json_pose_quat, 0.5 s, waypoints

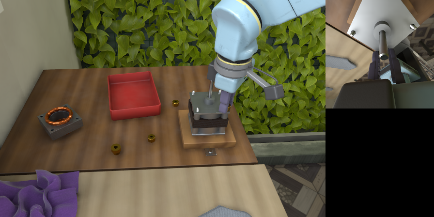R 457 -224 107, 0 0 -100, -62 -78 0, 16. Camera 618 214 463, -5 -77 -63, -100 6 1
{"arm": {"position": [0.457, -0.224, 0.107], "rotation": [0.002, 0.944, -0.329, 0.000], "gripper": 0.016}}

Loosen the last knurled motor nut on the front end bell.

{"arm": {"position": [0.448, -0.221, 0.107], "rotation": [-0.004, 0.977, 0.213, -0.001], "gripper": 0.000}}
